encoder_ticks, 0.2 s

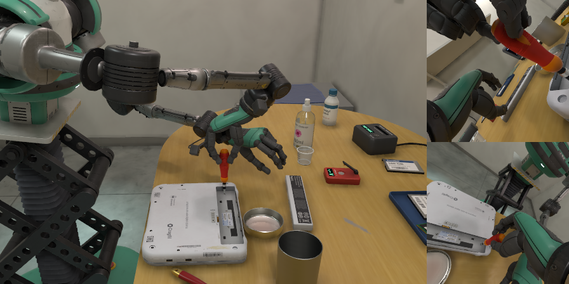R joints 93 29 -99 64 119 -104 -130, 488 -165 123, -1 0 -100, -97 24 1, 13, tips 16 32 124, 24 58 125, 5 63 124, -10 43 56, -22 42 51. L joints 32 2 -42 75 -6 -12 8, 618 -116 70, 68 -27 -69, -45 59 -67, 44, tips 15 -17 124, 23 -76 125, 6 -76 125, -10 -40 66, -22 -39 59. Torso joints 240. Camera 439 -1012 574, 2 90 -43, 100 -3 0
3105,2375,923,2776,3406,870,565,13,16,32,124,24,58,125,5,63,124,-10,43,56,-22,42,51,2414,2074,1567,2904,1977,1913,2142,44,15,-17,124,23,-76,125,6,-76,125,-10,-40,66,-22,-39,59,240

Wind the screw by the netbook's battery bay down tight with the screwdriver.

3112,2377,904,2775,3424,885,570,0,16,57,114,23,55,124,5,44,115,-10,43,55,-22,42,51,2413,2072,1568,2899,1976,1916,2142,44,15,-17,124,23,-76,125,6,-76,125,-10,-40,66,-21,-39,60,242
